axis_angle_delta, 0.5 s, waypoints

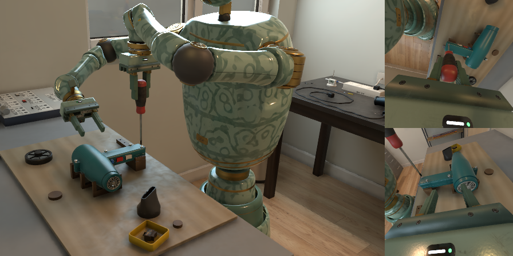R 473 -155 119, -2 91 -42, 100 2 1, 56. L 367 -38 249, 1 1 -100, 100 9 1, 29. Base. Camera 913 911 586, -57 -73 -37, -80 60 4

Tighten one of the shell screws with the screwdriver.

right position: 0.0 0.0 0.0
left position: 0.0 0.2 0.0; rotation: -0.01 0.00 1.00 63.9; gripper: 0.1
base: 0.0 0.0 0.0
